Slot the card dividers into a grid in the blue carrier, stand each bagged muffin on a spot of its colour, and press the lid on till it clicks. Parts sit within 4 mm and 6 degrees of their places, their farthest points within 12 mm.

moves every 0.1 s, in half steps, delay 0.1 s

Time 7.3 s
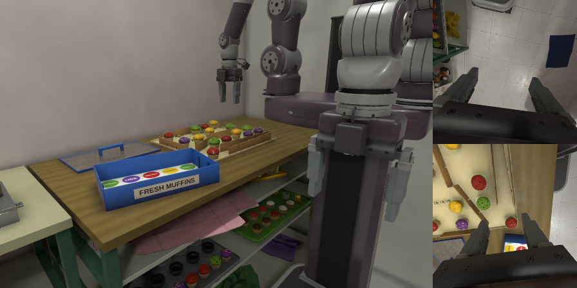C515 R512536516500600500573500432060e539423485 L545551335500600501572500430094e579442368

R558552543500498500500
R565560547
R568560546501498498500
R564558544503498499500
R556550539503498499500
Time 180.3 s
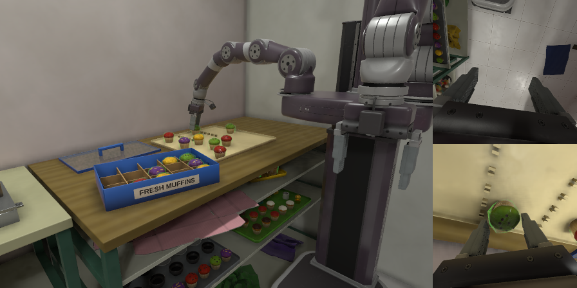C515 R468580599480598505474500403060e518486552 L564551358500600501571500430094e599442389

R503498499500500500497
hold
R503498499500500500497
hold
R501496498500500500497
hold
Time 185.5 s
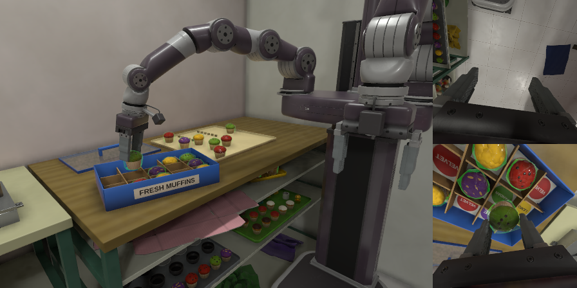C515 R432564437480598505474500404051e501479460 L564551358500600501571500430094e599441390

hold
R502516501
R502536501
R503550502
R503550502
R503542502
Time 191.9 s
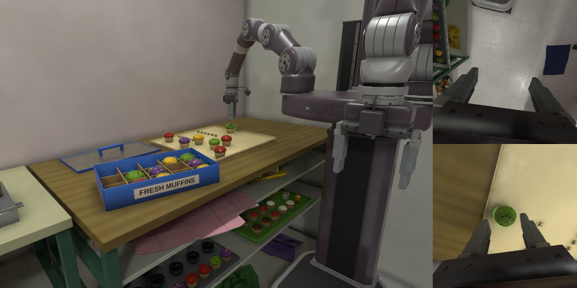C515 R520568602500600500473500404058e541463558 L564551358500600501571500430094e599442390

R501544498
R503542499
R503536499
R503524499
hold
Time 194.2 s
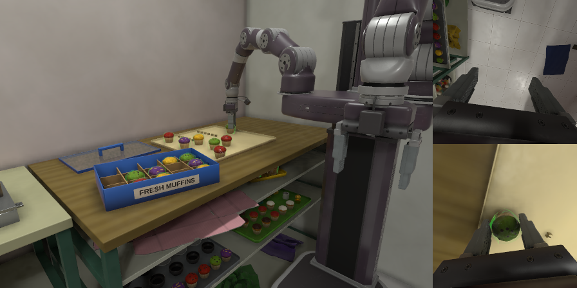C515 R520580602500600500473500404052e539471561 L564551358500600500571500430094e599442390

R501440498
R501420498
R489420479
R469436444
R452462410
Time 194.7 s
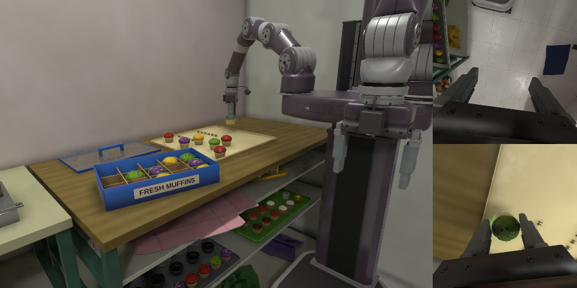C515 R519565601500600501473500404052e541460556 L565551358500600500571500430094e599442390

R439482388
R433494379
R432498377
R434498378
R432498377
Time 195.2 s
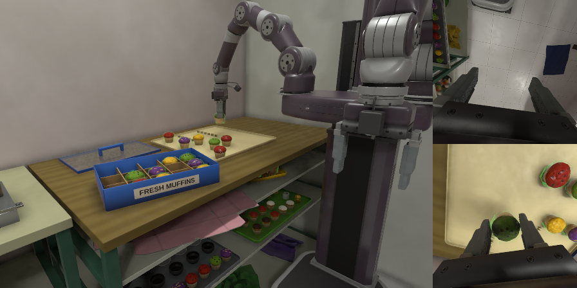C515 R503561573500600501473501404052e531449540 L564551358500600500571500430094e599442390

R433500375
R434498378
R434498378
R433498375
R433500375
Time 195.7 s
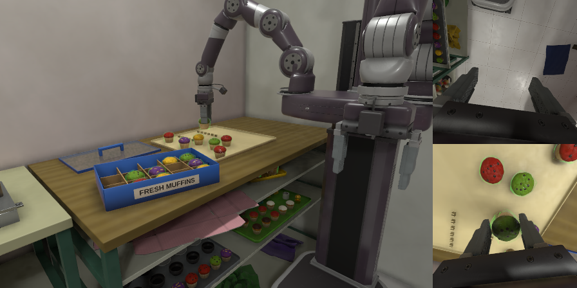C515 R485560542500600501473501404052e520447522 L564551358500600500571500430094e599442390

R434500378
R434498378
R434498378
R436498382
R440500386
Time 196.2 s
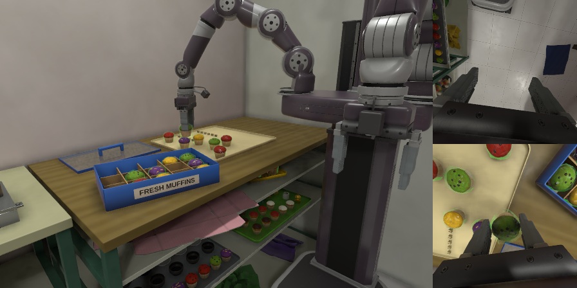C515 R467561510500600501473501404052e510450503 L564551358500600500571500430094e599442390

R447500399
R454500414
R466502433
R476506450
R485506470
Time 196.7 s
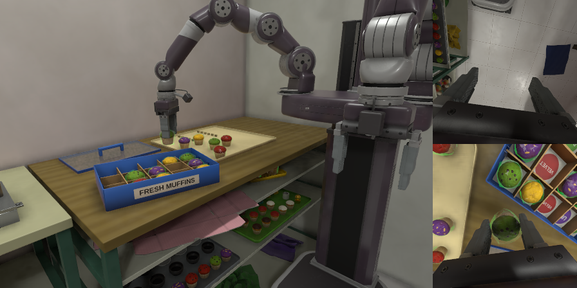C515 R453561486500600501473501404052e504457489 L564551358500600500571500430094e599441390

R494502487
hold
R503496499
R503496499500498500500
hold
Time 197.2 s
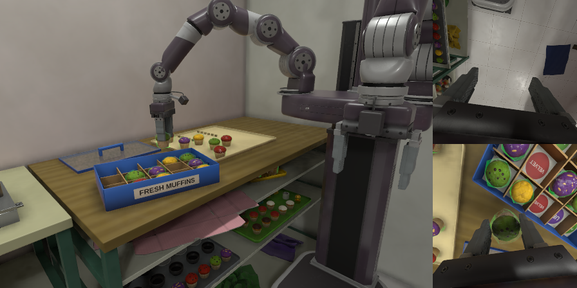C515 R451562482500600500473500404052e503459487 L564551358500600501571500430094e599441390

hold
B503500500
B512500500
B524501500
B537501499
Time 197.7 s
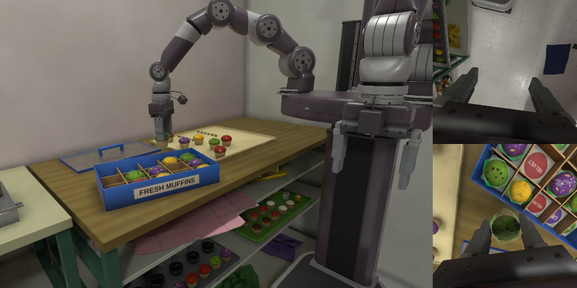C515 R449562480500600500474500403052e501459485 L563550356500600500571500430094e597442388

B547501499
B554501499
B558501499
B560501499
B557502499
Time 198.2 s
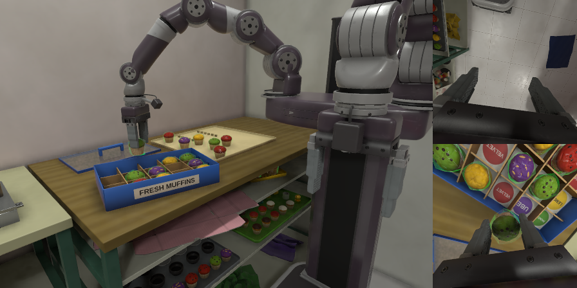C515 R430562460500600500474500403052e484459467 L543551336500600501571500430094e580442370

B552502499
B545501499
B535500500
B522500500
hold
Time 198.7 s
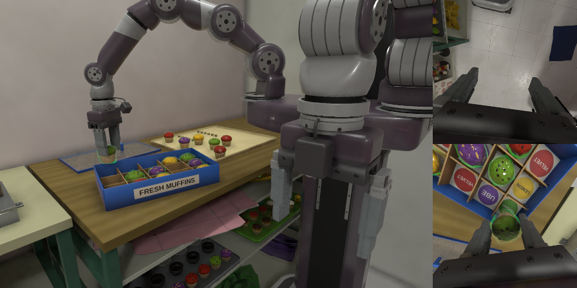C515 R414562443500600500474500404052e467459449 L526551318501600501571500430094e562441352

hold
hold
hold
hold
hold
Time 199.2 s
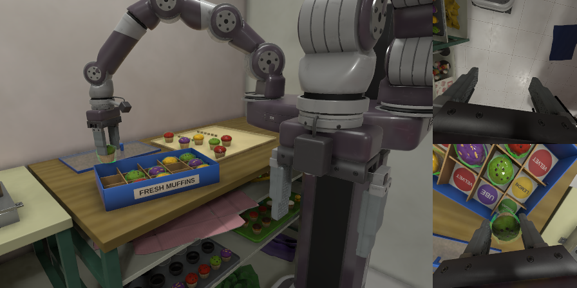C515 R414562443500600500474500404052e465459448 L527551319500600500571500430094e561441350

hold
hold
hold
hold
hold
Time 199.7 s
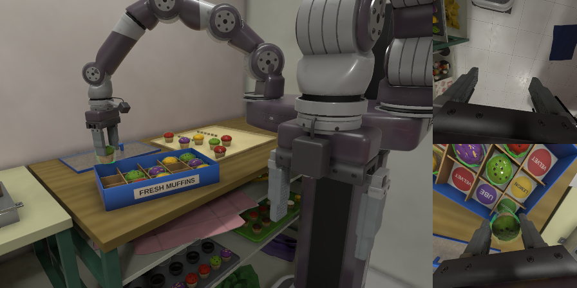C515 R414562443500600500474500404052e465459448 L526551318500600500571500430094e561441350

R504514498
R505532496
R505544496
R504548498500498500500
R505546499
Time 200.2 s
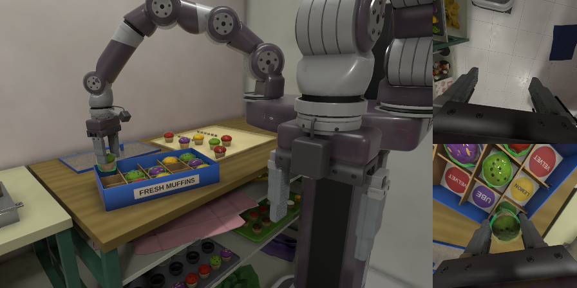C515 R414569442500600500474500404052e463463447 L526551318500600501571500430094e561441350

R503538499
R503528499
R504520500
R503510499
hold
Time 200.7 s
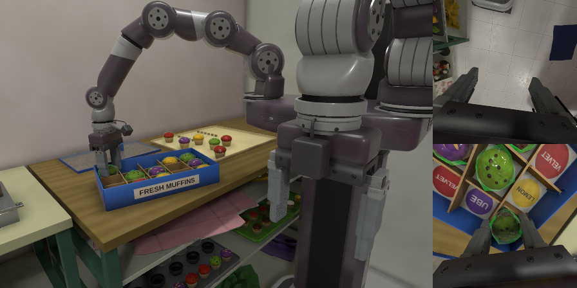C515 R414578442500600500474500403052e461470447 L526551318500600501571500430094e561441350

hold
hold
R502500501500500500504
hold
hold
hold
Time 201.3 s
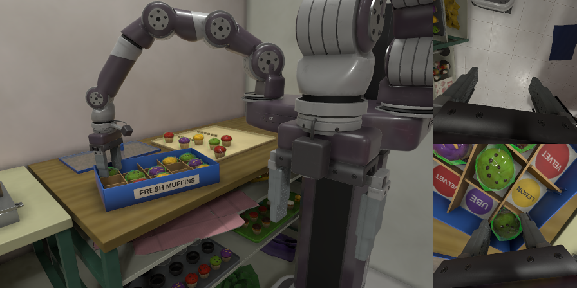C515 R414578442500600500475500403056e460470447 L526551318500600501571500430094e561442350

hold
hold
R503478499
R503456502
R509438508
R522434521500502500500
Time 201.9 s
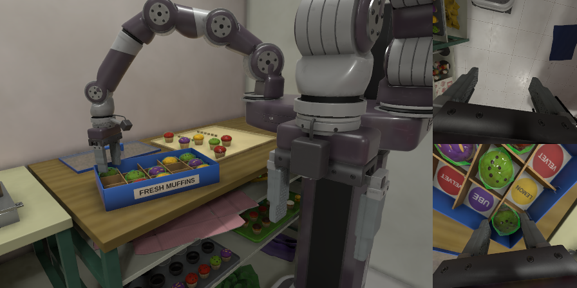C515 R414573442500600500475500403056e462467447 L526551318500600501571500430094e561442350

R550450549500504500500
R574476575500506500500
R587492591500508500500
R593498597501508498500
R595500598501508498500
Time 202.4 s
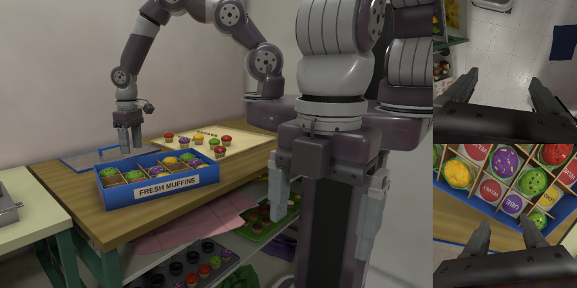C515 R430565459499600500470499405056e470453456 L526551318500600501571500430094e561441350

R595502598501506498500
R595502598501506498500
R595502598501508498500
R596502601503508499500
R594500599503508499500
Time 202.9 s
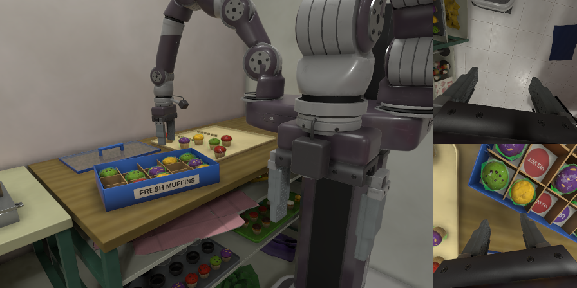C515 R454566485500600499464499407056e481446472 L526551318500600501571500430094e561442350

R597500599501508498500
R597502599501508498500
R595502598503506499500
R595502598503506499500
R595502598501508498500
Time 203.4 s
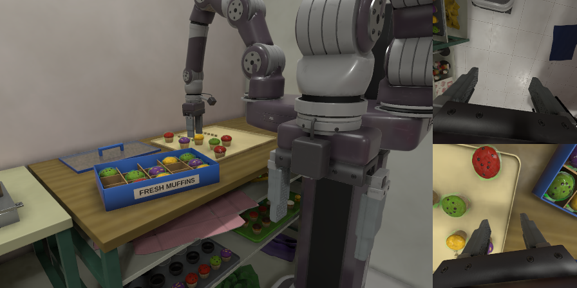C515 R479567510499600500458499409056e495445491 L526551318500600501571500430094e561442350

R595502598501508498500
R590502595503508499500
R583502586502506497500
R571502572502506497500
R558502559
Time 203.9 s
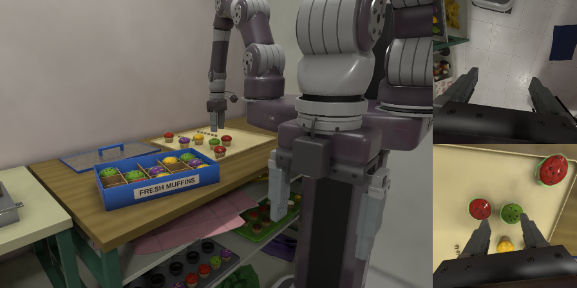C515 R501567534500600499452499412056e511447506 L526551318500600501571500430094e561442350

R543500545503504499500
R532500531
R517500518
hold
hold
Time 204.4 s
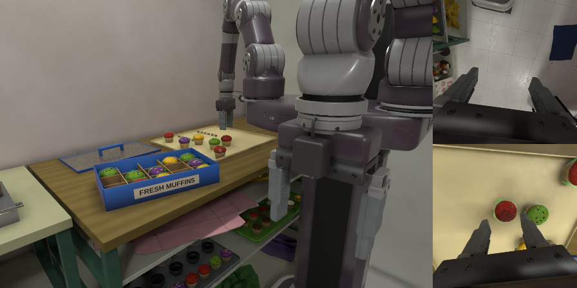C515 R509568543500600500450500413056e518450511 L526551318500600501571500430094e561442350

hold
R502512497500500500504
R502528497
R502540497
R502546497
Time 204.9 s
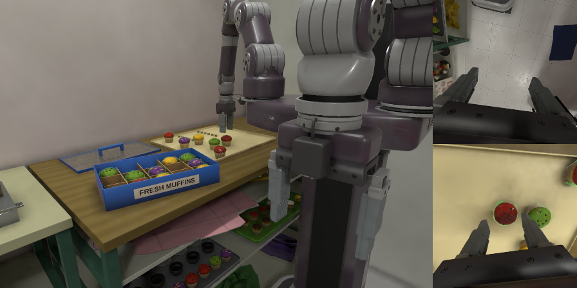C515 R509572542500600500450500413060e518452512 L526551318500600501571500430094e561442350

R502540497
R501532498
R501516498
R501504498
hold
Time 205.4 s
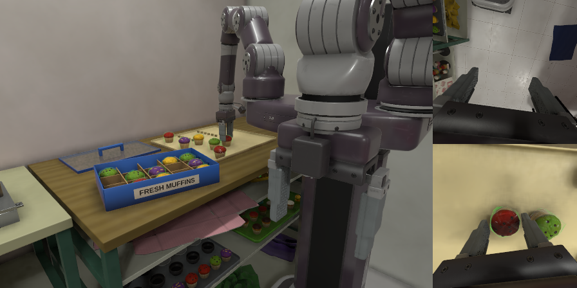C515 R509580542500600500450500413060e516459516 L526551318500600500571500430094e561442350

hold
R501498498500500500497
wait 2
R503498499500500500497
hold
R501498498500500500497
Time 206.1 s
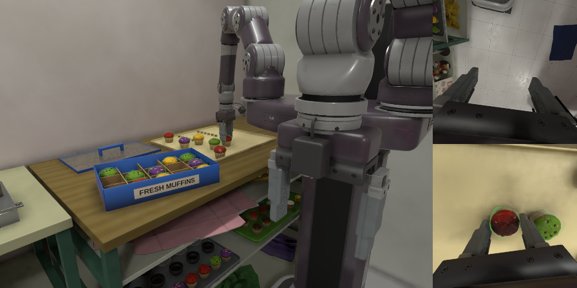C515 R509580542500600500450500413054e516459516 L526551318500600500571500430094e561442350

R501498498
R501498498500500500497
hold
hold
R503478499
R503456499
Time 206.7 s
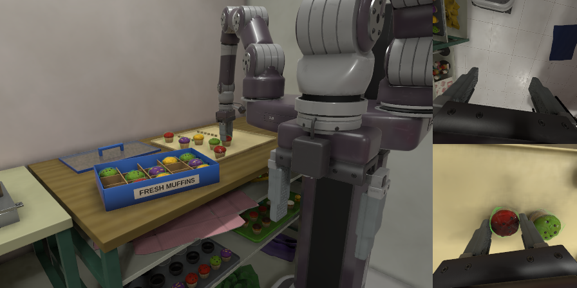C515 R509580542500600500450500413052e516459516 L526551318500600500571500430094e561442350

R501434498
R497422493
R485426470500498500500
R471442440500496500500
R455468412500492500500
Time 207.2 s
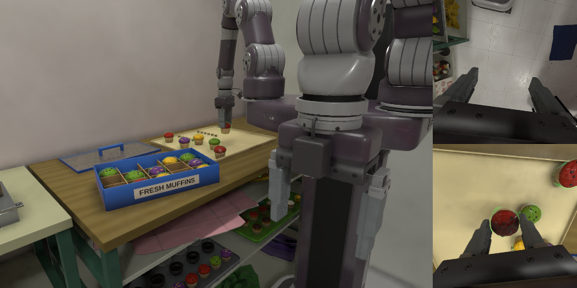C515 R507563538500600501451501413052e518447508 L526551318500600500571500430094e561442350

R446488392500490500500
R443496383497490501500
R442498380497490501500e451480446 Le502500501
R442498380497490501500
R442500380497490501500
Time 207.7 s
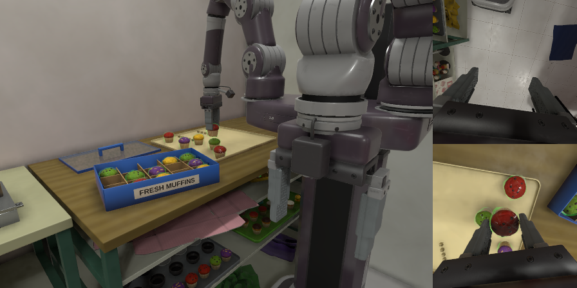C515 R493561509501600501458501409052e508439492 L526551318500600500571500430094e561442350

R444500381499490502500
R444498381499490502500
R444498381497490501500
R442500380497490501500
R447500391497490501500
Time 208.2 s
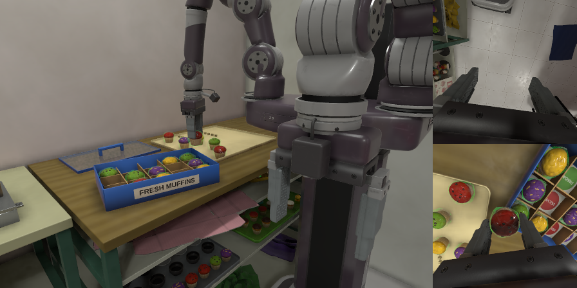C515 R477561479501600501467501406052e495437473 L526551318500600500571500430094e561442350

R453502401497490501500
R459506414496492502500
R468510429496494502500
R477512449
R486514466499498502500
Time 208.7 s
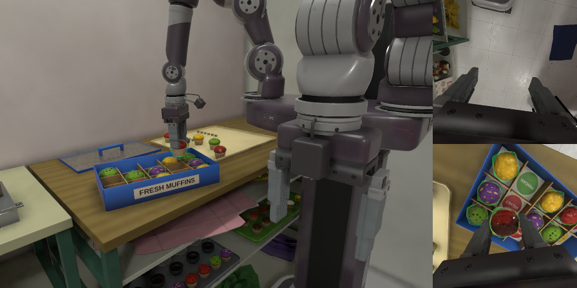C515 R466563456500600501473501404052e487439456 L526551318500600500571500430094e561442350

R493510481
hold
hold
hold
hold
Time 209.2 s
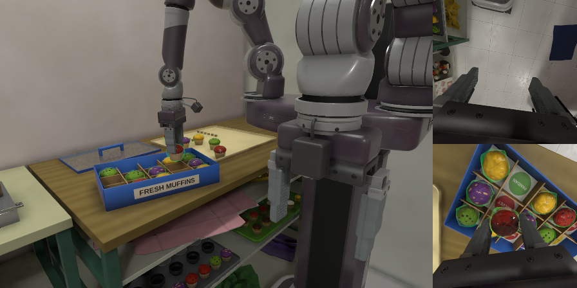C515 R464565453500600500474500404052e484441453 L526551318500600501571500430094e561442350

hold
R502496501
R502496504
hold
hold
hold
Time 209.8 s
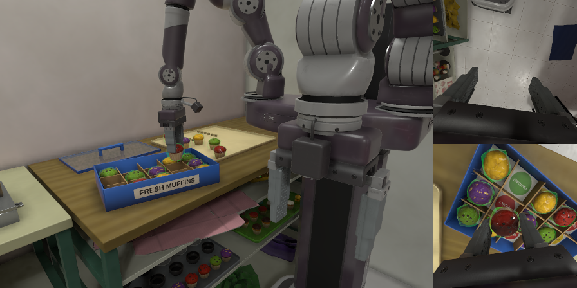C515 R464564453500600500474500404052e485441454 L526551318500600501571500430094e561442350

R503518499
R505540499
R504554500
R502552501
R503544499
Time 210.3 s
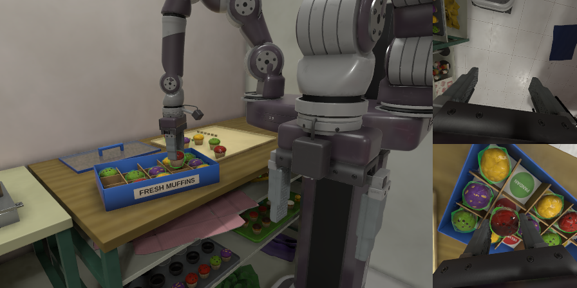C515 R464572453500600500474500403052e479447453 L526551318500600501571500430094e561442350

R503528499
R503514499
hold
hold
hold
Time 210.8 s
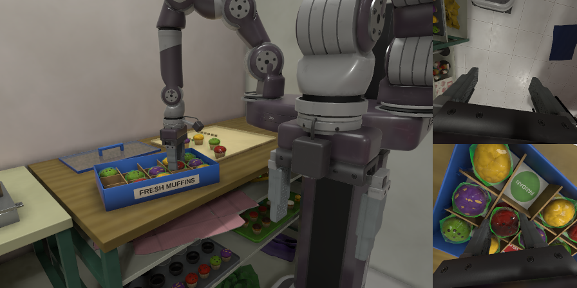C515 R464579453500600500474500404052e475453453 L526551318500600501571500430094e561442350

R502498501
hold
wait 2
R502498501500500500504
hold
hold
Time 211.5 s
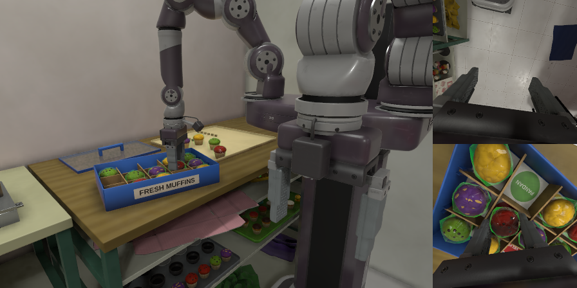C515 R464579453500600500474500403054e475453453 L526551318500600501571500430094e561442350

hold
hold
hold
R502480501e503482499 Le500502500
R501460505e515464502
R496452526500504500500e522460521
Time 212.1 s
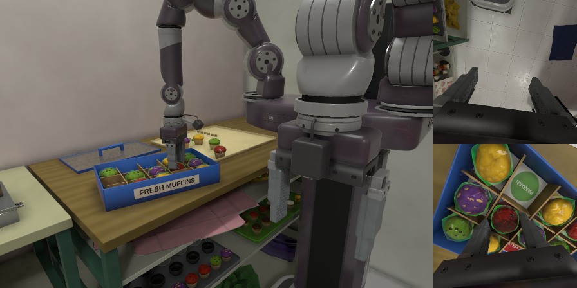C515 R464576453500600500474500403056e475452453 L526551318500600501571500430094e561442350

R489456552500508500500
R481470585500512500500
R476486609500514500500
R472494626502516501500
R472498630502518501500
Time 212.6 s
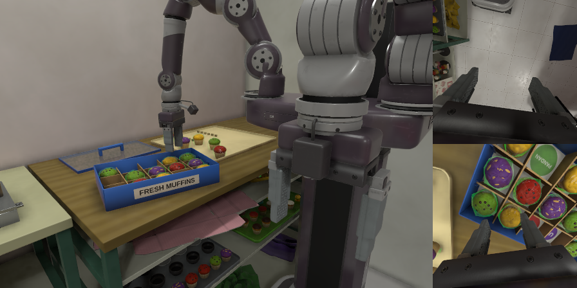C515 R460569473500600500465499406056e480445466 L526551318500600501571500430094e561441350

R471498632504518505500
R471498632505518508500
R473496633506518506500
R474498632504518505500
R470498634504518505500
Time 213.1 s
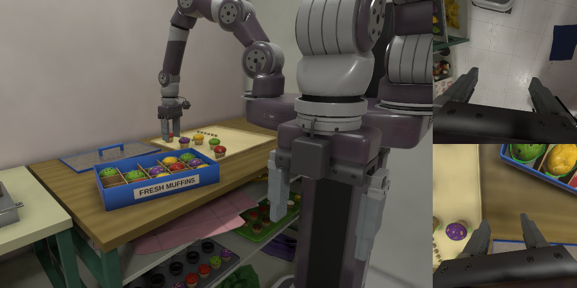C515 R452568507496600502451499413056e482450486 L526551318500600501571500430094e560442350

R471498632505518503500
R473498633505518503500
R472498630505518503500
R473496624505516503500
R476498612505514503500
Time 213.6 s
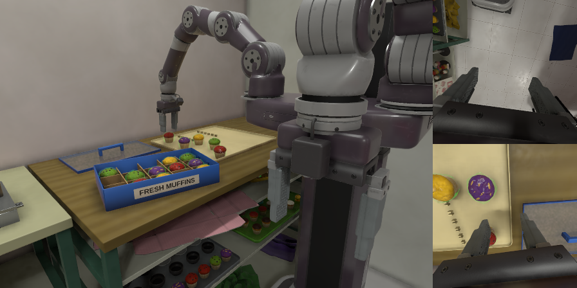C515 R444568541494600504437500422056e483461502 L526551318500600501571500430094e561442350

R479498595505514503500
R484498577503512502500
R488498558503508502500
R492500540503506502500
R496500521
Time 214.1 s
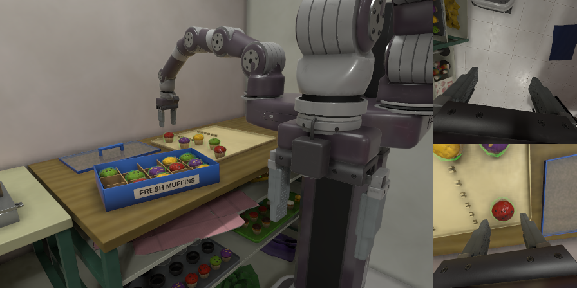C515 R439567562493600507430500429056e483477512 L526551318500600501571500430094e561442350

hold
hold
hold
R501512498500500500504
R498528499
R498540499
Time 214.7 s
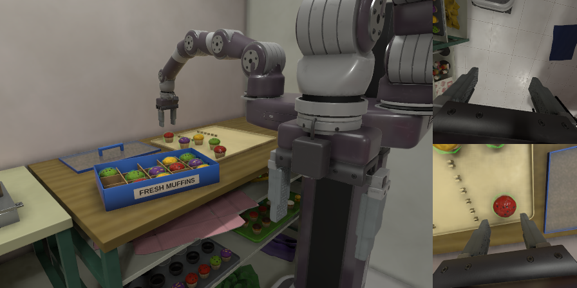C515 R439568564493599508429500430056e483480513 L526551318500600501571500430094e561442350

R500546500
R500540500
R503530499
R503516499
hold
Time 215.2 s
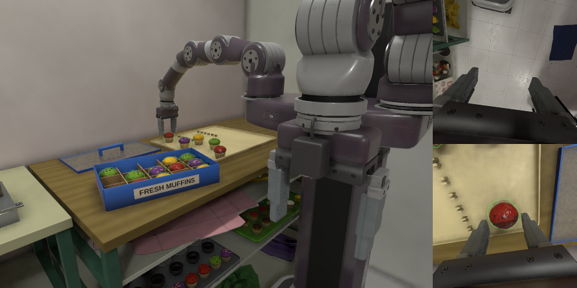C515 R438579564493599507429500430060e482489514 L526551318500600501571500430094e561442350

hold
hold
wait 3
R502496497
hold
hold
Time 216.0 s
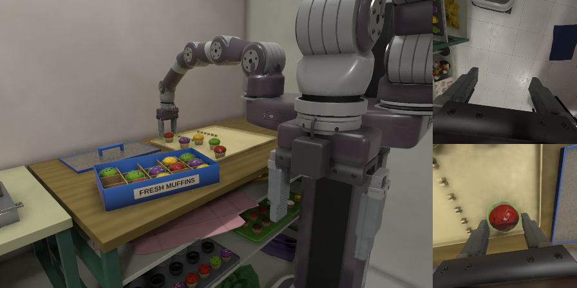C515 R438580564493599508429500430060e482489514 L526551318500600501571500430094e561442350

hold
R503498499499500502497
hold
hold
R503498499500500500497
hold
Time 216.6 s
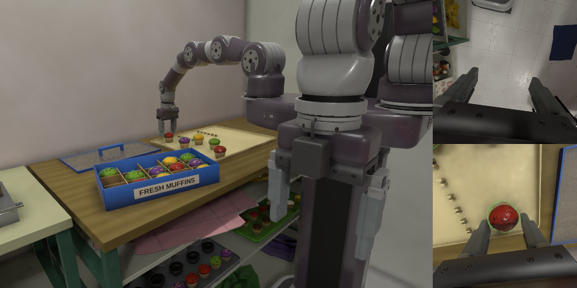C515 R438580564492599507429500430057e482489514 L526551318500600501571500430094e561442350

R503498499500500500497
hold
R503498499500500500497
hold
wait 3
R503478499
